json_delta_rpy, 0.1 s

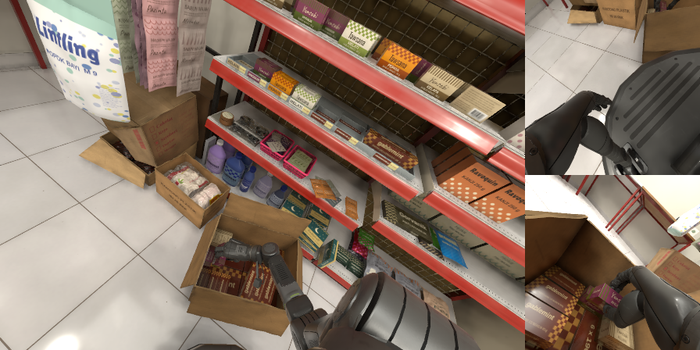R 400 -358 213, 30 11 -95, 76 58 31, 23, tips 15 30 123, 23 68 125, 7 68 124, -10 43 56, -22 41 51. L 170 131 304, -35 -13 -93, -91 28 31, 96, tips 15 12 123, 21 -106 124, 4 -106 125, -13 -107 122, -28 -104 102. Base. Head -48 29. Camera 286 -69 1049, 30 -65 -70, -66 -67 34

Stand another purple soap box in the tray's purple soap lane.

{"right": {"position": {"x": 0.2, "y": -0.1, "z": 3.4}, "rotation": {"roll": 0.0, "pitch": 0.0, "yaw": -0.5}, "grip": 0.09}}
